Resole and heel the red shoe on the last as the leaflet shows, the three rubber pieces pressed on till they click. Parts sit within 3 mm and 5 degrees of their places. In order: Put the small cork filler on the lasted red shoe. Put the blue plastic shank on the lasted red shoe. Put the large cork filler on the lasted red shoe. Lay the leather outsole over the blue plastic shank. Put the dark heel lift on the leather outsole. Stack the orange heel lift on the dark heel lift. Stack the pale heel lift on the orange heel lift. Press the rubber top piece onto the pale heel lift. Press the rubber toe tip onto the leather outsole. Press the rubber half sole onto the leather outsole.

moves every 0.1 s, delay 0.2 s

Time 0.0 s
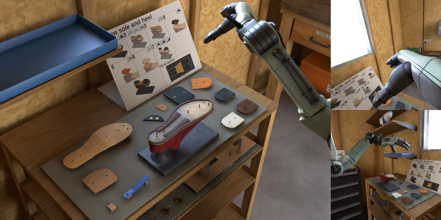C541 R540652530446561558553471580115t519487648i527625649m505626650r484626645e617679433

hold
Rm500498500
Ri497500500m500477498r500488501
Ri495500500m501448482r500451492
Ri493500499m502436455r502430465
Rm502455450r503442438
Rm502481465r503474446
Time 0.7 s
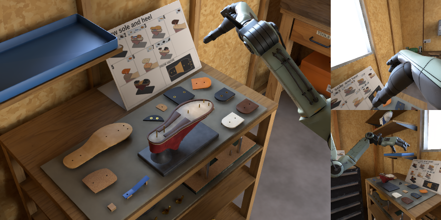C541 R540652530446561558553471580098t519487648i523624649m506584639r483590642e617679433

Rm501496487
Rm500499493r500500492
Ri500501500m500500495
R498503501499499499500t500503501i500497500m500500496
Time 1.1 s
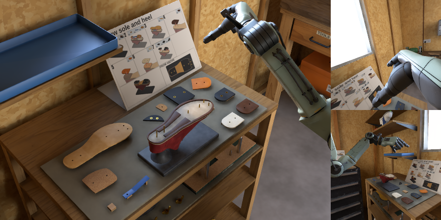C541 R540652530446561558553471580080t520487647i520621650m508553595r486548581e617679433

R496507502498497497500t500507501i500493500
R492513503498495495500t500510501i500491500
R489519504497493493500t500511500i500491500
R485525505495491491500t500510500i500490500
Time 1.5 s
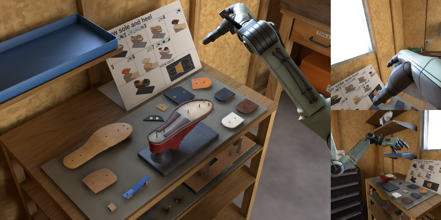C541 R539654530446564555549471582072t520492649i520615650m508553590r486548580e617679434

R482529506494490489500t500510500i500490498
R481531507494489488500t500510500i500489492
R480532507494489488500t500510495i501490486
R480533507494489487500t501511488i502491484
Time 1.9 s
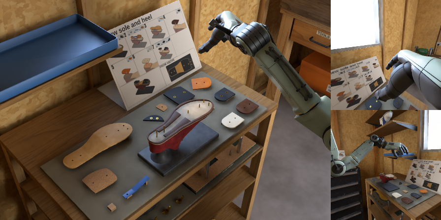C541 R532667532450575542533472590052t520506649i520601649m508553590r486548580e615678436

R480533507494489487500t501510484i501497492
R480532506495489487500t501505489i501498494
R479532506495490487500t501504492i500500499
R479532506495490487500t500504500i501495497m500500498r500500498
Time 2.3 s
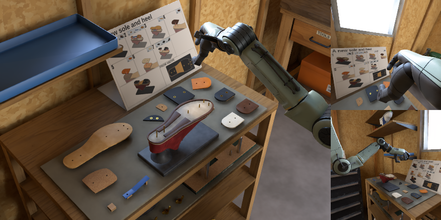C541 R523682535460588527512476596033t521520635i522591633m508553590r486548580e609677441

R479533506496490487500t500501498i500500499m500500499r500500499
R479533506496491487500t499502500i500497499
R479533506496491486500t500499497i499502501m500500501
R478533506497491486500
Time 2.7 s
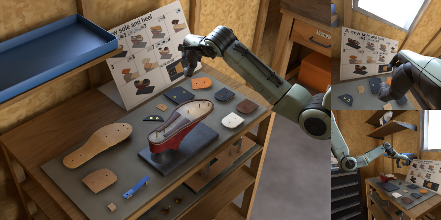C541 R515698537476596515492483598028t521523631i522588630m508553589r487548579e601674447

R478533505498492487500t501499498i500502500
R479532505498492487500
R480531505498492487500
R481528504499493488500
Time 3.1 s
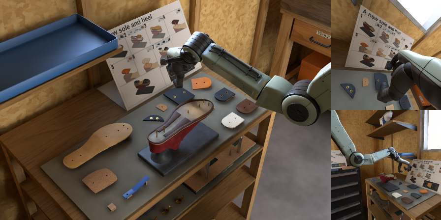C541 R506713539495600508477491597029t522523629i522590630m508553590r487548579e590668455

R483525503500495490500
R487520503500496492500
R491513502500497495500
R495507501500498497500
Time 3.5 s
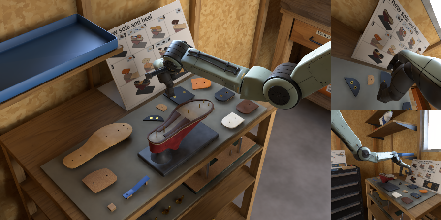C541 R499725541512599506467498594029t522523629i522590630m508553590r487548579e578660461

hold
hold
hold
R499502500
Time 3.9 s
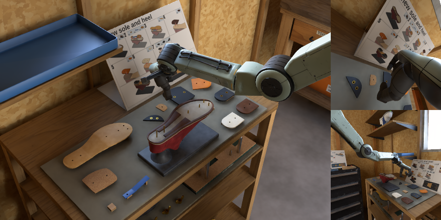C541 R497728542517598506464500593029t522523629i522590630m508553590r487548579e573655464

R499509500e500509500
R500516500e501519499
R500521500e501523499
R500522500e500522500
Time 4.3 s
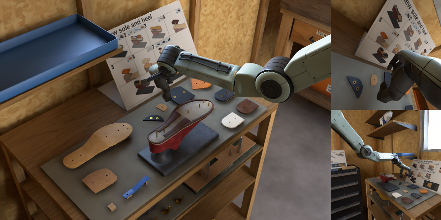C541 R497732541516598506464500593029t522523629i522590630m508553590r487548579e573659464

R500520500e501521499
R500513500e501515499
hold
hold
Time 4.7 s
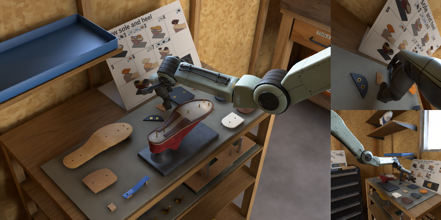C541 R497740542516598506464500593029t522523629i522590630m508553590r487548579e573666464

hold
hold
hold
R500506500
R500512500
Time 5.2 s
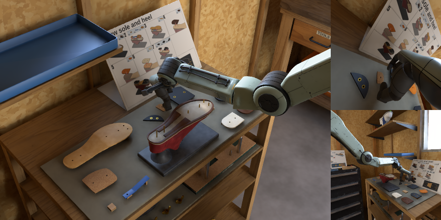C541 R497740542516598506464500593029t522523629i522590630m508553590r487548579e573668464

R499514500
R499514500
R500513500
R500510500
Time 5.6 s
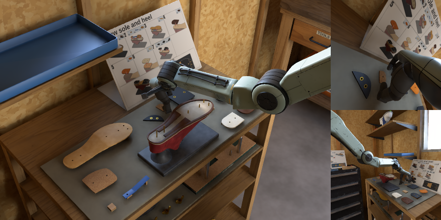C541 R497744542517598506464500593029t522523629i522590630m508553590r487548579e572667465

R500505500
hold
hold
Rt500501500i500499501
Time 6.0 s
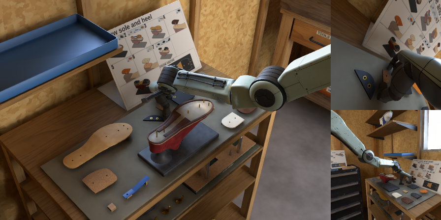C541 R497748542516598506465500593029t522523629i522589630m508553590r487548579e570665466

Rt500505500i500496501
hold
Ri500495500
Rt500503500i500495500
Rt500503500i500495500
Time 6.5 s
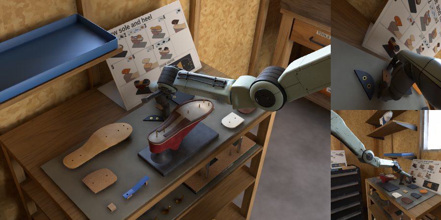C541 R497748542516598507464499593025t522526629i522588630m508553590r487548579e570665465

Ri500495500
Rt500499499i500498499
Rt501502499i501496499m500500497r500500497
Rm500500496r500500496
hold
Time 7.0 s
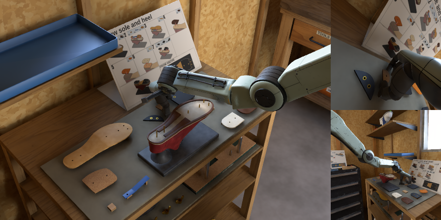C541 R497748542516598507464499593022t522527629i522585630m508553590r487548579e570665465

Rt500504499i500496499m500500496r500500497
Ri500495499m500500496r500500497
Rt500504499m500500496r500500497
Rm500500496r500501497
